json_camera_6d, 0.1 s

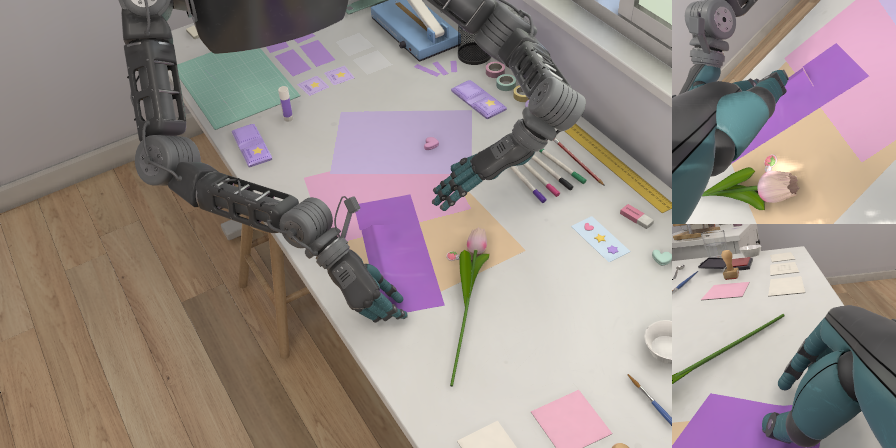R 113 145 1523, 73 47 50, 13 62 -78, 14, tips 15 27 125, 15 67 125, 6 43 74, -10 40 66. L 288 -55 1597, 8 72 69, 98 -19 9, 30, tips 55 -104 74, 27 -145 95, 5 -153 102, -17 -145 97. Base. Camera 1953, -11 -70 -71
{"right": {"position": [0.113, 0.145, 1.523], "rotation": [0.674, -0.628, -0.390, 0.126, 0.617, -0.777], "gripper": 0.014, "thumb": [0.015, 0.027, 0.125], "index": [0.015, 0.067, 0.125], "middle": [0.006, 0.043, 0.074], "ring": [-0.010, 0.040, 0.066]}, "left": {"position": [0.288, -0.055, 1.597], "rotation": [-0.196, -0.670, 0.716, 0.977, -0.192, 0.087], "gripper": 0.030, "thumb": [0.055, -0.104, 0.074], "index": [0.027, -0.145, 0.095], "middle": [0.005, -0.153, 0.102], "ring": [-0.017, -0.145, 0.097]}, "base": [0.000, 0.000, 0.000]}

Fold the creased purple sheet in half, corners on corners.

{"right": {"position": [0.105, 0.148, 1.521], "rotation": [0.679, -0.610, -0.408, 0.092, 0.623, -0.777], "gripper": 0.014, "thumb": [0.015, 0.026, 0.125], "index": [0.015, 0.068, 0.125], "middle": [0.006, 0.043, 0.074], "ring": [-0.010, 0.040, 0.066]}, "left": {"position": [0.288, -0.055, 1.596], "rotation": [-0.196, -0.670, 0.716, 0.977, -0.192, 0.087], "gripper": 0.031, "thumb": [0.055, -0.104, 0.074], "index": [0.027, -0.145, 0.095], "middle": [0.005, -0.153, 0.101], "ring": [-0.017, -0.145, 0.097]}, "base": [0.000, 0.000, 0.000]}
